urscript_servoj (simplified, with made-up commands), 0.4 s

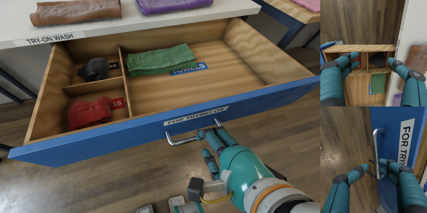R joints 3 37 -68 133 -30 -88 77, 230 -139 735, 64 -5 -77, 76 -5 64, 22, tips 0 -20 146, 12 19 147, -12 19 147. L joints 94 65 -94 97 -87 67 51, 512 246 931, 14 0 -99, 99 0 14, 65, tips 0 42 145, 12 -41 147, -12 -41 146. Torso joints 486. Base. Head -14 57. Camera 176 -17 1030, 52 -13 -84, -25 -97 0
right: servoj([0.0518, 0.6486, -1.1945, 2.3289, -0.5273, -1.5415, 1.3377])
right: rq_move(211)
right: set_thumb([0.000, -0.020, 0.146])
right: set_index([0.012, 0.019, 0.147])
right: set_middle([-0.012, 0.019, 0.147])
left: servoj([1.6489, 1.1326, -1.6335, 1.6863, -1.5265, 1.1669, 0.8886])
left: rq_move(123)
left: set_thumb([0.000, 0.042, 0.145])
left: set_index([0.012, -0.041, 0.147])
left: set_middle([-0.012, -0.041, 0.146])
set_torso([0.486])
set_base([0.000, 0.000, 0.0000])
set_head([-0.2500, 0.9991])

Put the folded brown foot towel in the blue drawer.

right: servoj([-0.2007, 0.5168, -0.9667, 2.3187, -0.5978, -1.3696, 1.0946])
right: set_middle([-0.012, 0.018, 0.147])
left: servoj([1.6460, 1.1296, -1.6347, 1.6828, -1.5262, 1.1660, 0.8871])
left: rq_move(121)
set_base([0.000, 0.000, 0.0001])
set_head([-0.2497, 0.9980])
